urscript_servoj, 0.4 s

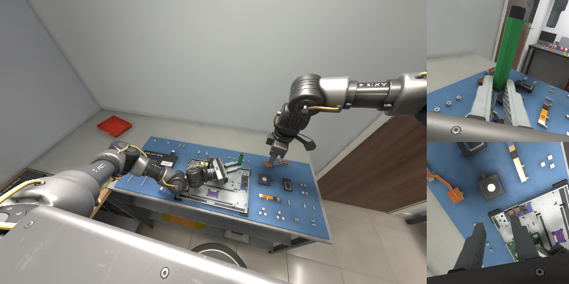R joints 106 17 -112 101 -71 11 94, 517 -131 224, 0 0 -100, -98 19 0, 34. L joints 54 29 -116 96 44 -2 -126, 509 -7 127, 51 -86 0, -86 -51 0, 15. Torso joints 802. Base. Head 14 48. Camera 126 19 696, 65 16 -74, 24 -97 0
servoj([1.8473, 0.2907, -1.9483, 1.7635, -1.2321, 0.1999, 1.6493]) # right
rq_move(177) # right
servoj([0.9412, 0.5063, -2.0313, 1.6824, 0.7651, -0.0270, -2.1904]) # left
rq_move(220) # left
set_torso([0.802])
set_base([0.000, 0.000, 0.0000])
set_head([0.2432, 0.8364])

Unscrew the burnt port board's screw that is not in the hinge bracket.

servoj([1.8946, 0.0690, -1.9231, 1.6342, -1.2195, 0.3026, 1.8027]) # right
servoj([0.9429, 0.5071, -2.0311, 1.6846, 0.7640, -0.0284, -2.1898]) # left
rq_move(255) # left
set_torso([0.801])
set_base([0.000, 0.000, 0.0003])
set_head([0.2411, 0.8365])
